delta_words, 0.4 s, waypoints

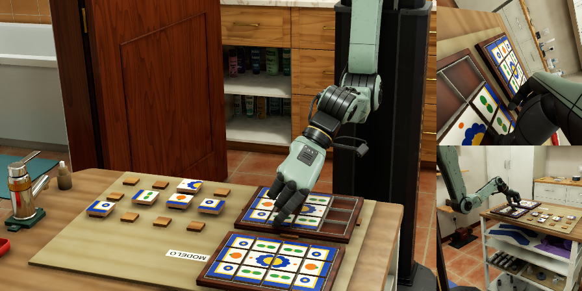R 104 749 1381, -45 89 11, -33 -5 -94, 35, tips 20 18 149, 19 91 150, 8 53 76, -13 51 68. Camera 790, -2 39 92, 100 5 0

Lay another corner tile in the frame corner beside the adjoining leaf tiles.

R up 4 tipaway 0 open 2t500498500i500503500m500499512r500498511
